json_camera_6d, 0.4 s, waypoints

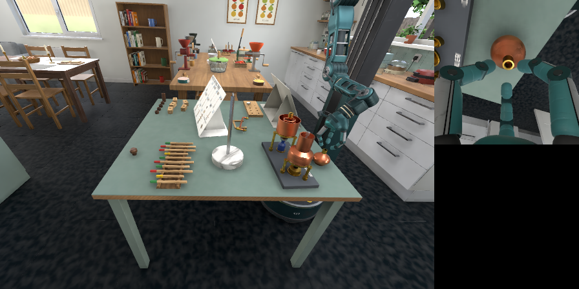R 530 -4 869, -4 82 57, 100 6 -2, 37, tips 0 -27 152, 23 13 152, -23 13 152. Base. Camera 594, 4 -82 -57
{"arm": {"position": [0.530, -0.004, 0.869], "rotation": [0.054, -0.564, 0.824, 0.998, 0.061, -0.024], "gripper": 0.037, "thumb": [0.000, -0.027, 0.152], "index": [0.023, 0.013, 0.152], "middle": [-0.023, 0.013, 0.152]}, "base": [0.000, 0.000, 0.000]}

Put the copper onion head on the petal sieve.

{"arm": {"position": [0.532, 0.019, 0.885], "rotation": [0.046, -0.567, 0.823, 0.999, 0.049, -0.023], "gripper": 0.038, "thumb": [0.000, -0.027, 0.152], "index": [0.024, 0.014, 0.152], "middle": [-0.024, 0.014, 0.152]}, "base": [0.000, 0.000, 0.000]}
